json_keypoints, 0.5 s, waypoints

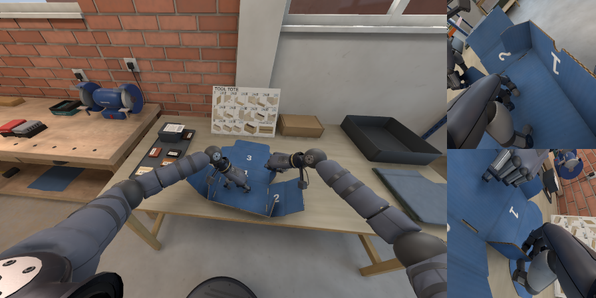R 630 -130 45, 38 -3 -93, 16 99 4, 0, tips 17 34 106, 19 55 108, 6 43 74, -10 40 66, -21 39 60. L 506 31 8, 1 -2 -100, 6 100 -2, 37, tips 15 -11 114, 15 -84 116, 6 -43 74, -10 -40 66, -21 -39 60. Base. Head 11 43. Camera 128 17 616, 72 14 -68, 20 -98 0
{"right": {"points": [584.7, -127.2, 156.5, 628.4, -140.4, 45.1, 631.6, -120.6, 45.8], "thumb": [17.5, 34.4, 106.2], "index": [18.9, 54.9, 108.2], "middle": [6.5, 43.5, 73.9], "ring": [-9.6, 40.3, 65.6], "little": [-21.4, 38.6, 59.7]}, "left": {"points": [504.8, 33.5, 128.1, 507.9, 59.6, 7.5, 504.8, 2.2, 8.7], "thumb": [14.5, -11.0, 113.8], "index": [15.2, -83.7, 116.4], "middle": [6.0, -43.3, 74.1], "ring": [-10.0, -40.0, 66.0], "little": [-21.4, -38.8, 59.6]}, "base": [0.0, 0.0, 0.000], "head": [0.200, 0.751]}

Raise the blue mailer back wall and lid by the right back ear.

{"right": {"points": [578.8, -124.9, 161.9, 622.3, -138.1, 50.4, 625.5, -118.3, 51.1], "thumb": [19.4, 50.4, 97.0], "index": [22.2, 39.0, 97.9], "middle": [6.5, 43.5, 71.0], "ring": [-9.6, 40.3, 62.6], "little": [-20.4, 39.2, 57.1]}, "left": {"points": [505.9, 33.0, 115.0, 507.3, 64.4, -5.1, 504.2, 0.5, -4.8], "thumb": [19.2, -9.8, 114.9], "index": [13.2, -92.7, 118.4], "ring": [-10.1, -40.0, 66.0], "little": [-21.5, -39.6, 59.6]}, "base": [0.0, 0.0, -0.001]}
